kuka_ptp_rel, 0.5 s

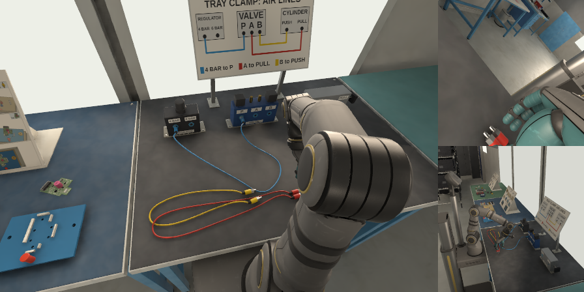R joints 22 4 -1 117 -17 93 155, 266 -154 48, 0 0 -100, -99 -10 0, 29, tips 12 18 104, 17 60 105, 4 61 105. Torso joints 436. Base. Head -12 49. Camera 16 142 555, 64 -14 -75, -21 -98 0

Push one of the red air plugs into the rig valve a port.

PTP_REL {A1 0.63, A2 4.81, A3 -1.02, A4 -0.84, A5 0.39, A6 -3.71, A7 0.55}
GRIP(29.8)
